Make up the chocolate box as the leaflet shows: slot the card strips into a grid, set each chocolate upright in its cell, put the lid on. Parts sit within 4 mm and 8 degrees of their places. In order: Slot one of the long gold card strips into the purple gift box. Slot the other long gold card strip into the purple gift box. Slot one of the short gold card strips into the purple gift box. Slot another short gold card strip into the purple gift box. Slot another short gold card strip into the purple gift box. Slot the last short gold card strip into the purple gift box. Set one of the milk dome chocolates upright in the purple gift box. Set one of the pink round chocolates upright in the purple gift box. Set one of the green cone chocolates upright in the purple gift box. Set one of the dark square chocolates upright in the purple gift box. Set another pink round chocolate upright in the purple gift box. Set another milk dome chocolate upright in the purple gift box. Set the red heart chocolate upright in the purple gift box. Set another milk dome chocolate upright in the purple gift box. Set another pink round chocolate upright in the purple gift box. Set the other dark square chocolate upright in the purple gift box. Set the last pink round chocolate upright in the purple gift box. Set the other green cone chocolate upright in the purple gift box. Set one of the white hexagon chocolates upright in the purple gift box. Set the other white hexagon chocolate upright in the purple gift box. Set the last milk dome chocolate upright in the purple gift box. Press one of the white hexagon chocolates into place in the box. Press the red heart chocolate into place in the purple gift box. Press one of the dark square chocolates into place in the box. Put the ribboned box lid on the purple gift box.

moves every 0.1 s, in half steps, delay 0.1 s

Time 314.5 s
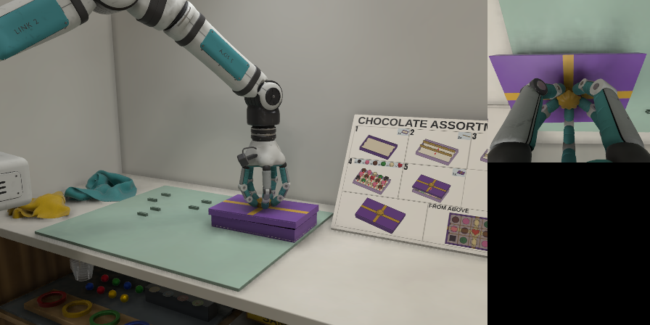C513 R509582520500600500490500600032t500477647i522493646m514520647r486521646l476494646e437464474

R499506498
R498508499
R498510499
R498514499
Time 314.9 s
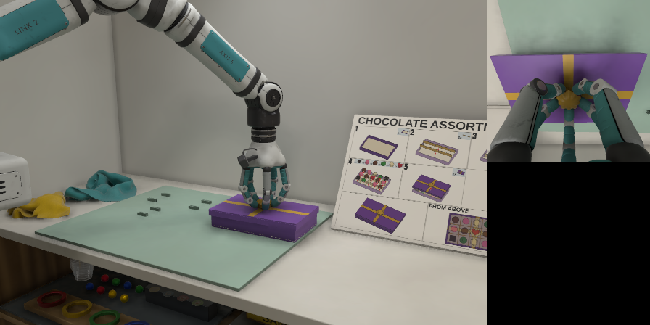C513 R509582520500600500490500600032t500477647i522493646m514520647r486521646l476494646e437465474

R499498498
hold
hold
hold
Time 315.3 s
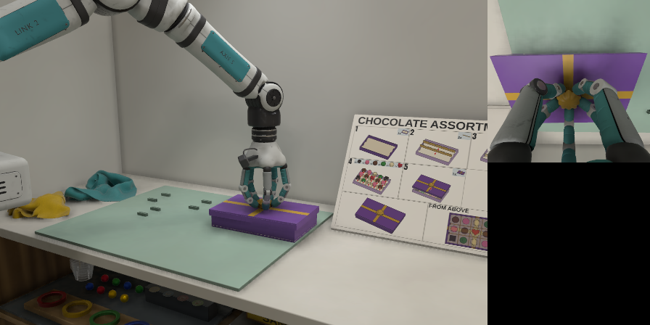C513 R510582520500600500490500600032t500477647i522493646m514520647r486521646l476494646e437465474

Ri480508488r515480486l520508489
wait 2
R497498497500502500500
R497496497
R498496499500502500500
hold
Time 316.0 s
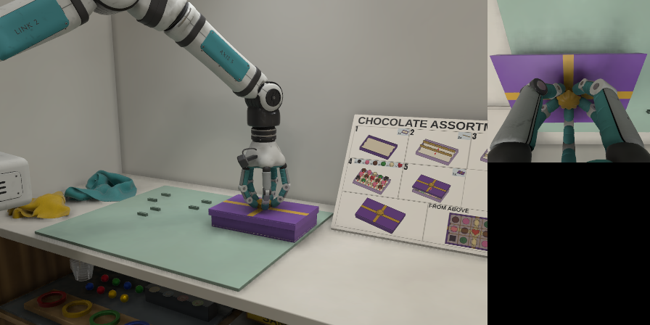C513 R509582520500600500491500600032t500477647i522493646m514520647r485520646l476494646e437464474

R499498498
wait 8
R500498500500498500500
hold
hold
